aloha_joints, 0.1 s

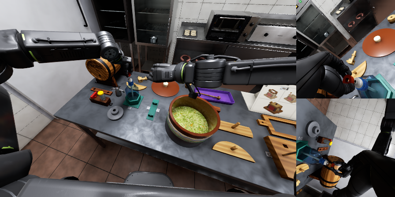R joints 123 46 -114 131 44 -23 -2, 482 -10 302, 85 23 -47, -26 97 0, 36, tips 12 6 104, 13 73 105, 5 37 62, -8 34 56, -18 32 50. L joints 119 40 -117 100 82 -53 51, 585 136 231, -1 0 -100, -97 24 0, 16, tips 12 -22 104, 20 -50 106, 5 -52 106, -9 -36 47, -18 -36 43. Torso joints 701. Base. Head 3 49. Camera 132 4 548, 66 4 -75, 6 -100 0
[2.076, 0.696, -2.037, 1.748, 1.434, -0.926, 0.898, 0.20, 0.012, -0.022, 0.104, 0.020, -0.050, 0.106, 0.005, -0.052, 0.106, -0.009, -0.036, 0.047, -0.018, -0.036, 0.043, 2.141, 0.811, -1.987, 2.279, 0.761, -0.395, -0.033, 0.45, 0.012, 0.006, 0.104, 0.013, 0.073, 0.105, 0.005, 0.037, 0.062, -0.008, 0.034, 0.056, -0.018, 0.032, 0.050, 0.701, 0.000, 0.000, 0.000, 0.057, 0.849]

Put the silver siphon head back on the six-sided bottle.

[2.070, 0.690, -2.037, 1.748, 1.426, -0.922, 0.908, 0.01, 0.014, -0.036, 0.100, 0.019, -0.045, 0.104, 0.005, -0.042, 0.101, -0.009, -0.036, 0.047, -0.018, -0.035, 0.043, 2.151, 0.812, -1.993, 2.279, 0.774, -0.391, -0.038, 0.45, 0.012, 0.005, 0.104, 0.013, 0.073, 0.105, 0.005, 0.037, 0.062, -0.008, 0.034, 0.056, -0.018, 0.032, 0.050, 0.701, 0.000, 0.000, 0.000, 0.056, 0.846]
